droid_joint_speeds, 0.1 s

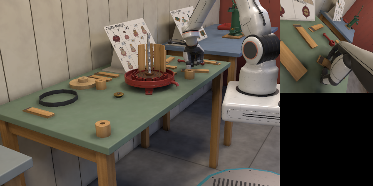R joints 41 23 120 -83 32 103, 428 -436 758, 0 -2 -100, 6 -100 2, 28, tips 23 32 155, 23 101 156, 9 62 105, -14 57 94, -30 56 85. Torso joints 421. Base. Camera 92 1375 1302, 32 -88 -34, -95 -32 -3

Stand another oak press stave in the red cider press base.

[-0.01, 0.02, 0.02, -0.07, -0.01, 0.09, 0.80, 0.000, 0.000, 0.000, 0.000, 0.000, 0.000, 0.000, 0.000, 0.000, 0.000, 0.000, 0.000, 0.000, 0.000, 0.000, 0.000, 0.000, 0.000, 0.00]
